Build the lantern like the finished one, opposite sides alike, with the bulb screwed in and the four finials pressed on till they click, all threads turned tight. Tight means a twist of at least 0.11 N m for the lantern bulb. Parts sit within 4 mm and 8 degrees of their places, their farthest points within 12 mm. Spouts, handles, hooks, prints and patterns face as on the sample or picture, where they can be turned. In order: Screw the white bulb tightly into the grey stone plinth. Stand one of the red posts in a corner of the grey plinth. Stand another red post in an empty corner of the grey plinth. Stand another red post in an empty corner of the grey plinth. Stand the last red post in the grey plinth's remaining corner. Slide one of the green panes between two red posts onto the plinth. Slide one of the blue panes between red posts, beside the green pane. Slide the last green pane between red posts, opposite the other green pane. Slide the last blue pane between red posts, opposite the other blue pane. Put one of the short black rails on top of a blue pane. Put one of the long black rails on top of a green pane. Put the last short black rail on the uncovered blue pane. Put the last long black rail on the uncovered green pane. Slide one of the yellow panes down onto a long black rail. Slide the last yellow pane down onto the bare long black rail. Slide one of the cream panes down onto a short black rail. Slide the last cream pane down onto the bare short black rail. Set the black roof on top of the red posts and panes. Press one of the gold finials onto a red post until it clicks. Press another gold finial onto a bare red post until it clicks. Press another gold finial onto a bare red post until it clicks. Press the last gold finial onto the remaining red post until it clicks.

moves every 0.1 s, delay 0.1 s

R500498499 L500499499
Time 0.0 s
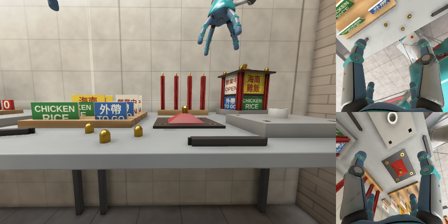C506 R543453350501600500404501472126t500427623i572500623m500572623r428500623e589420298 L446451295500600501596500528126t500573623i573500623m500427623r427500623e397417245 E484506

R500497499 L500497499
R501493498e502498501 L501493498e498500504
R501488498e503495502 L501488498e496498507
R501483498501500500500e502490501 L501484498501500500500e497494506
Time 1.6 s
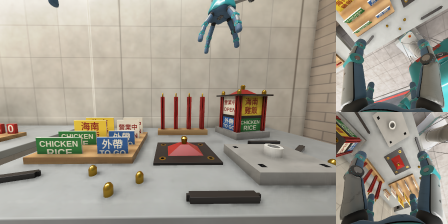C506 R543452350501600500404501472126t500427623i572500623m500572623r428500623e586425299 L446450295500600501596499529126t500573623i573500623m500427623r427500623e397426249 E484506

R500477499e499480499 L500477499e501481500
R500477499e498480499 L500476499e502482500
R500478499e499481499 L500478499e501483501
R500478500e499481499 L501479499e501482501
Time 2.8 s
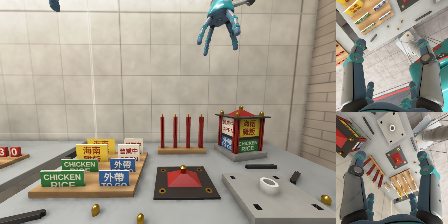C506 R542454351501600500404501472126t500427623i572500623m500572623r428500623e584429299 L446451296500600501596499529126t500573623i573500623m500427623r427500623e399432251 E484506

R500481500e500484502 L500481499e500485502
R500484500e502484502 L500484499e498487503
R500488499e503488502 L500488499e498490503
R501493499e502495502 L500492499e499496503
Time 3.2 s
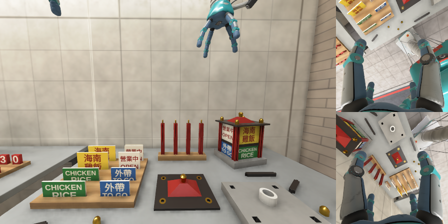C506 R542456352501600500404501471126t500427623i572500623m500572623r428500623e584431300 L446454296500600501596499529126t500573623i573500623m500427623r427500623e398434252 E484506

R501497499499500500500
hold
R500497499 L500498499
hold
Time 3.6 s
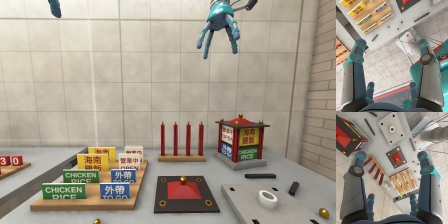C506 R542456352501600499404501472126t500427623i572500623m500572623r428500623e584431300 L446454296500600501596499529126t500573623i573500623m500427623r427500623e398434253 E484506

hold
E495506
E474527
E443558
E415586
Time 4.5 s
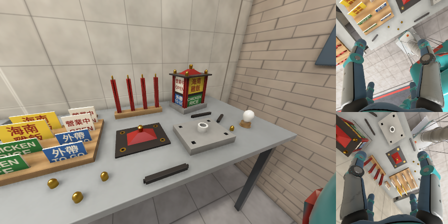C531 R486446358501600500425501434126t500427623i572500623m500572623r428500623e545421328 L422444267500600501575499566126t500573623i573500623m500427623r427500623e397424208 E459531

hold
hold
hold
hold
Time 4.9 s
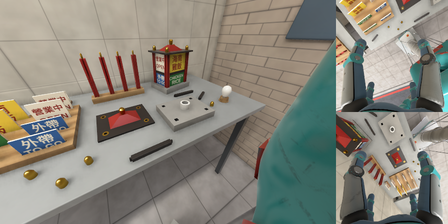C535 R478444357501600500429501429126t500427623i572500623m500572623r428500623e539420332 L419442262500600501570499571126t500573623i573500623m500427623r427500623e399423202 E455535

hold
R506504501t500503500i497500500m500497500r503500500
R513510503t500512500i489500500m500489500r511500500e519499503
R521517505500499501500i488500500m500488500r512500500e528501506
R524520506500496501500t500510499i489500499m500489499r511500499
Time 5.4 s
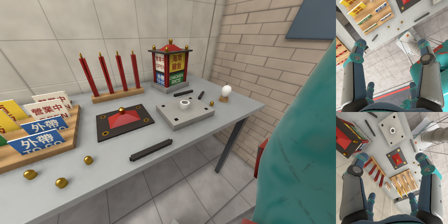C535 R481448358501600500430501429117t500435624i565500624m500565624r435500624e542420332 L419442262500600501570499571126t500573623i573500623m500427623r427500623e399423202 E455535

R522521506500490500500t500507499i490500499m500490499r510500499
R520519505500484500500t500506500i489500500m500489500r511500500
R524522506500482500500t500505500i488500500m500488500r512500500
R530529508500483500500t500506500i495500500m500495500r505500500
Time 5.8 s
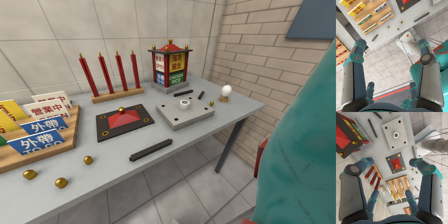C535 R492459361501600500446500416092t500445623i551500623m500551623r449500623e557425337 L419442262500600501570499571126t500573623i573500623m500427623r427500623e399423202 E455535

R535534510500484500500t500507500i495500500m500495500r505500500
R536536511500484500500t500508500i496500500m500496500r504500500
R536536511500484500500t500500501i493500500m500493500r507500500
R536536510500484500500t500513499i474500495m500474495r526500495
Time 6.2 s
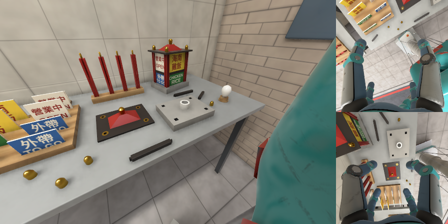C535 R507475366500600500468500405079t500452623i545500623m500545623r455500623e573433339 L419442262500600501570499571126t500573623i573500623m500427623r427500623e399423202 E455535

R537536510500484500500t500503500i499500500m500499500r501500500
R537536511500484500500
R537536511500484500500t500497500
R536536510500483500500
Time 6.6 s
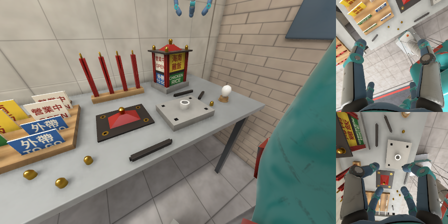C535 R523491371500600500491500400072t500456623i542500623m500542623r458500623e586440337 L419442262500600501570499571126t500573623i573500623m500427623r427500623e399423202 E455535

R536536510501483500500
R536536510501484500500
R537536511500484500500i501500500m500501500r499500500
R536536511500484500500
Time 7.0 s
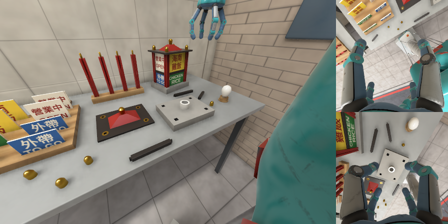C535 R538507376500600500516500401075t500456623i543500623m500544623r456500623e596445333 L419442262500600501570499571126t500573623i573500623m500427623r427500623e399423202 E455535

R536536511500484500500
R536536510500484500500
R537536511500484500500
R536536511501483501500
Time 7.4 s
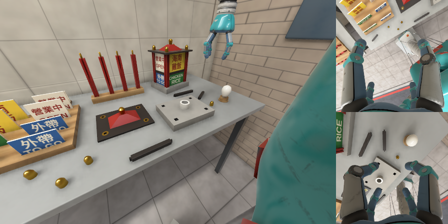C535 R554524381500600499539499408075t500456623i544500623m500544623r456500623e601448331 L419442262500600501570499571126t500573623i573500623m500427623r427500623e399423202 E455535

R534534510501483500500
R532531509500483500500
R525525507500482500500
R520520506500483500500
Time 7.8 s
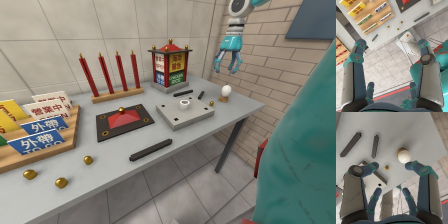C535 R567538384500600499561499421075t500456623i544500623m500544623r456500623e602450331 L419442262500600501570499571126t500573623i573500623m500427623r427500623e399423202 E455535

R520520506500488500500
R523523506500493500500
R521521506
R515515504
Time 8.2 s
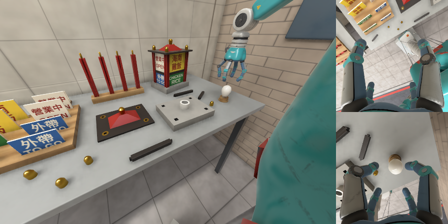C535 R575546387500600499571499429075t500456623i544500623m500544623r456500623e601452332 L419442262500600501570499571126t500573623i573500623m500427623r427500623e399423202 E455535

R507507501
R502501500e497497501
hold
hold
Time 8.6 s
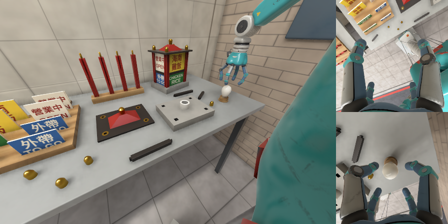C535 R578550388500600499571499429075t500456623i544500623m500544623r456500623e599453334 L419442262500600501570499571126t500573623i573500623m500427623r427500623e399423202 E455535

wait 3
R500498499
R500497499
hold
hold
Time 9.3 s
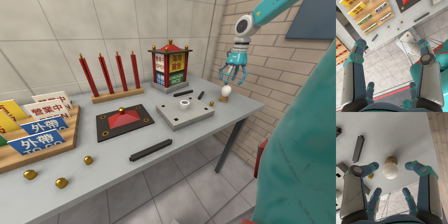C535 R578549388500600499571499429075t500456623i544500623m500544623r456500623e599453333 L419442262500600501570499571126t500573623i573500623m500427623r427500623e398423202 E455535

hold
R500506497501500500500
R498513495t500504500i496500500m500496500r504500500
R498519496t500505500i495500500m500495500r505500500
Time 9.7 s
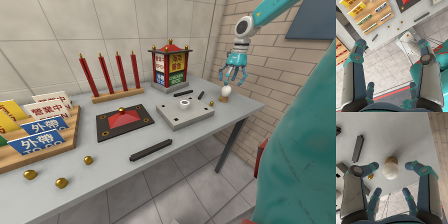C535 R578551387500600500571500429075t500456623i544500623m500544623r456500623e599453334 L419442262500600501570499571126t500573623i573500623m500427623r427500623e398423202 E455535

R499522498t500505500i495500500m500495500r505500500
R500520499t500505500i495500500m500495500r505500500
R500516499t500501500i498500500m500498500r502500500
R500509499t500507499i490500498m500490498r510500498
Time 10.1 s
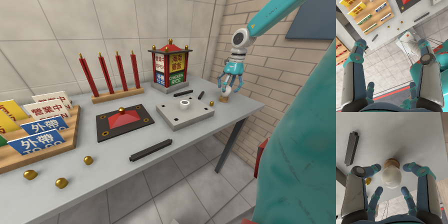C535 R577561386500600500571500429063t500462623i538500623m500538623r462500623e596457337 L419442262500600501570499571126t500573623i573500623m500427623r427500623e398423202 E455535

R500502500t500502499i496500499m500496499r504500499
Rt500509499i489500498m500489498r511500498
Rt500502500i498500500m500498500r502500500
Rt500506499i492500499m500492499r508500499
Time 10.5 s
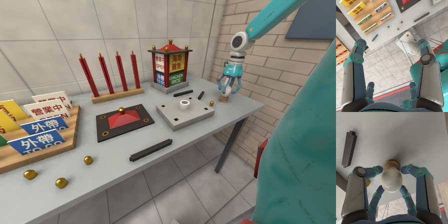C535 R577562386500600500571500429048t500469622i530500622m500530622r470500622e595457337 L419442262500600501570499571126t500573623i573500623m500427623r427500623e398423202 E455535

Rt500503501i498500502m500498502r502500502
hold
Rt500503501i503500501m500498501r497500501
Rt500504500m500495500
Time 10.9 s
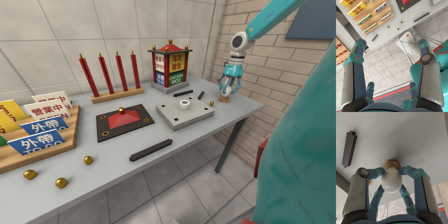C535 R577562386500600500571500429043t500472623i528500623m500528623r472500623e595457337 L419442262500600501570499571126t500573623i573500623m500427623r427500623e398423202 E455535

Rt500505500
Rt500504499i493500498m500494498r507500498
Rt500509496i484500495m500486494r516500495
Rt500514493i477500491m500478489r523500491
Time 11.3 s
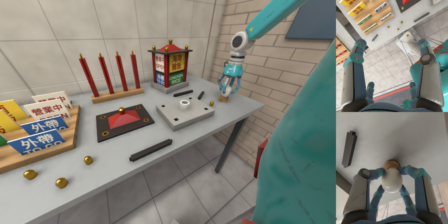C535 R577562386500600500571500429040t500473624i528500622m500526623r473500622e595457337 L419442262500600501570499571126t500573623i573500623m500427623r427500623e398423202 E455535

Rt500515493
Rr519500492
Rt500514494i481500492
hold
Rm500479491
R500497499
R500490499
R499482499
R492472495
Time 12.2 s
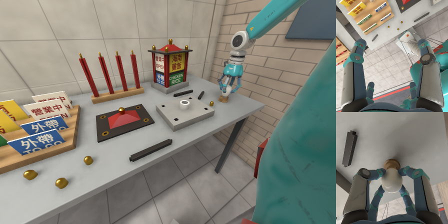C535 R577559386500600500571500429038t500474623i526500622m500525623r474500622e597456336 L419442262500600501570499571126t500573623i573500623m500427623r427500623e399423202 E455535

R483466491500499500500
R478473488500494500500
R476484487500488500500
R476492488500483500500
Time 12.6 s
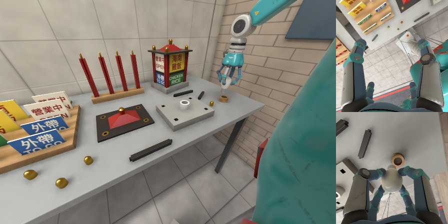C535 R569548382500600500575500434038t500474623i526500622m500525623r474500622e600452332 L419442262500600501570499571126t500573623i573500623m500427623r427500623e398423202 E455535

R475494488500482501500
R472496485500481501500
R468497483500481500500
R465497482500482500500
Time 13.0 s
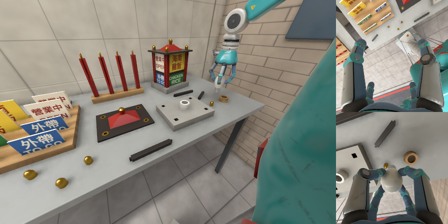C535 R558546376499600500590501457038t500474623i526500622m500525623r474500622e599451334 L419442262500600501570499571126t500573623i573500623m500427623r427500623e398423202 E455535

R464497481500482500500
R464498481500481500500e484499510
R464498482500481500500e481498511
R466497483500482500500
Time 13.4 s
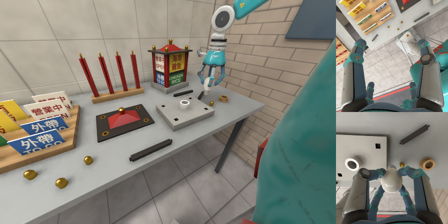C535 R542546369500600500599500484038t500474623i526500622m500525623r474500622e592451338 L419442262500600501570499571126t500573623i573500623m500427623r427500623e398423202 E455535

R471498484500482500500
R476498487500482501500
R479498488500482500500
R478499488500485500500
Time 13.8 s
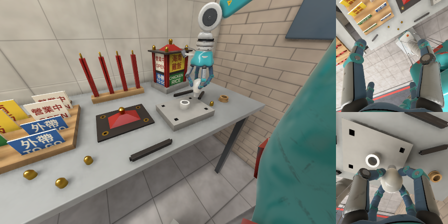C535 R530545363499600500599501511038t500474623i526500622m500525623r474500622e586451341 L419442262500600501570499571126t500573623i573500623m500427623r427500623e399423202 E455535

R475499487500490500500
R478500489500495500500
R483500491
R491500494
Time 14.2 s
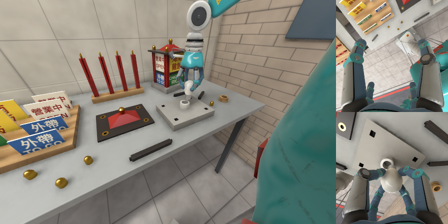C535 R521546358500600500597500524038t500474623i526500622m500525623r474500622e580452344 L419442262500600501570499571126t500573623i573500623m500427623r427500623e399423202 E455535

hold
hold
hold
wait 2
R500501499
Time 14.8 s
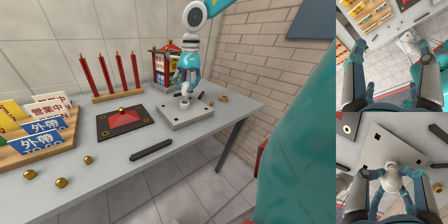C535 R519546357500600500597500524038t500474623i526500622m500525623r474500622e578453344 L419442262500600501570499571126t500573623i573500623m500427623r427500623e399423202 E455535

R501503498499500500500
R501503498
R501503499
R501504499
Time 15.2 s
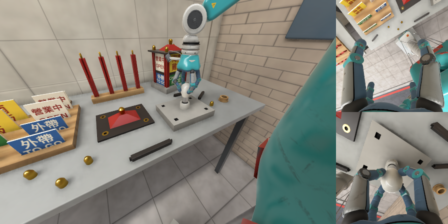C535 R519548356500600499597500524038t500474623i526500622m500525623r474500622e578453345 L419442262500600501570499571126t500573623i573500623m500427623r427500623e399423202 E455535

R500504499
R500503500
R500503500
R501504499
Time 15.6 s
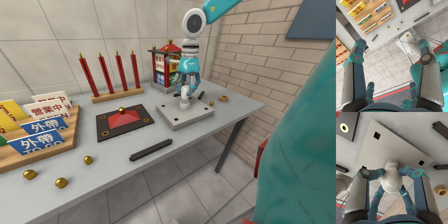C535 R519550356500600499597500524038t500474623i526500622m500525623r474500622e577454345 L419442262500600501570499571126t500573623i573500623m500427623r427500623e399423202 E455535

R501504499
R501504500
R500504500
R500504500
